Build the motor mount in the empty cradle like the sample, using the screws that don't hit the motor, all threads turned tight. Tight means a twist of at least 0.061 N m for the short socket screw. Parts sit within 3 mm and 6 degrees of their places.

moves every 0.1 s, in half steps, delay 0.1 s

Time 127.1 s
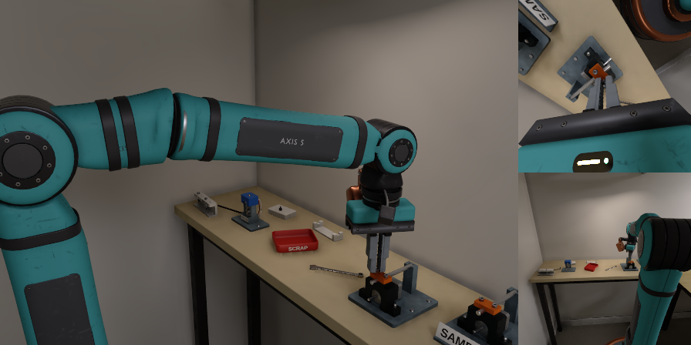C518 R553613451500600500400500510007

R498498498500644500500
R497498499500644500500
R497498499500644500500
R496498498500644500500
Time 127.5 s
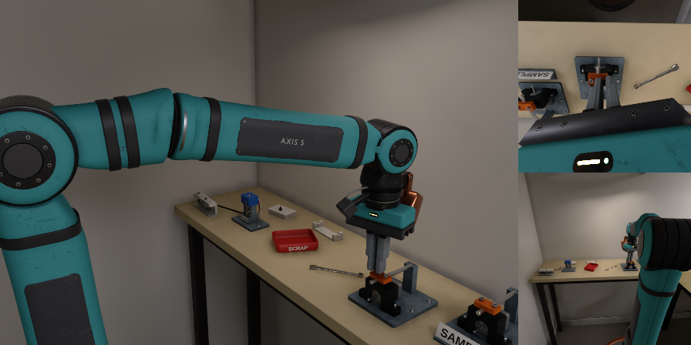C518 R553613450500600500441500580007

R497498498500644500500
R496498498500644500500
R498498500500644500500
R498498500500644500500
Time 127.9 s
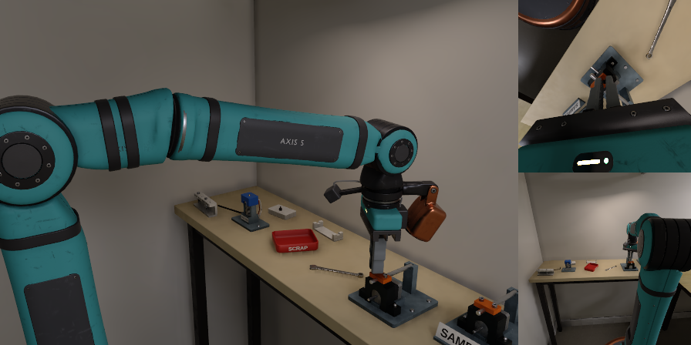C518 R553613450500600500520500598007

R498498498500644500500
R497498499500644500500
R497498500500644500500
R497498500500644500500
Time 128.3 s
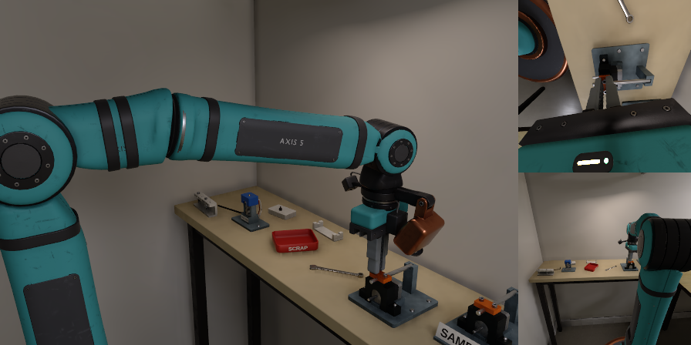C518 R553613450500600500586499551007

R498498499499644502500
R498498499499644502500
R498498498500642502500
R498498498500642500500
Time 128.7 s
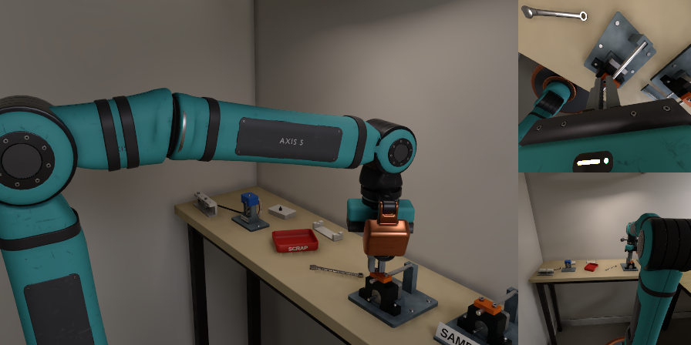C518 R553613451500600500595500470007

R497498497502636499500
R496498497500598500500
R496496498501554502500
hold
